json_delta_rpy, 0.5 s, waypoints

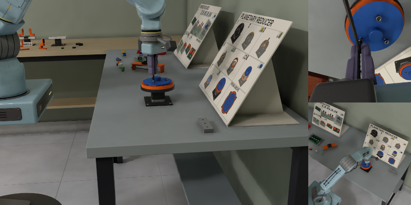R 556 -144 108, 0 0 -100, 71 71 0, 3. Camera 469 -1267 349, 8 95 -29, 100 -9 -2

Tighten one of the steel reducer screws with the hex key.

{"arm": {"position": {"x": 1.5, "y": 1.8, "z": -1.1}, "rotation": {"roll": 0.2, "pitch": 0.1, "yaw": -60.4}, "grip": 0.00}}
